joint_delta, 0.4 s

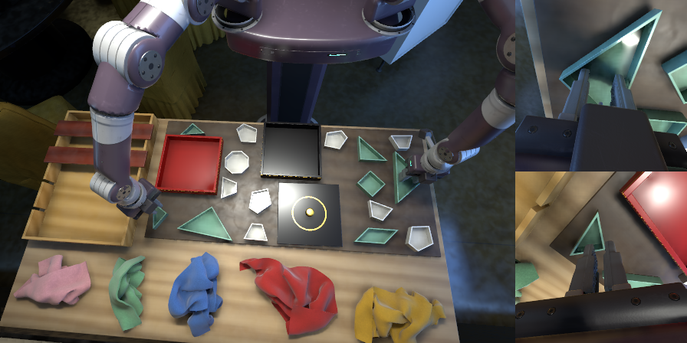R joints 27 72 9 58 1 41 -84, 522 -419 888, 0 1 -100, -83 55 1, 13. L joints 28 51 38 83 1 8 -33, 370 356 838, -1 -1 -100, -6 -100 1, 31. Torso joints 837. Base. Camera 667 -79 1645, -34 -5 -94, -7 100 -3

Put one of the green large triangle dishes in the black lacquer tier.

L501509503494512490487519 B500500500
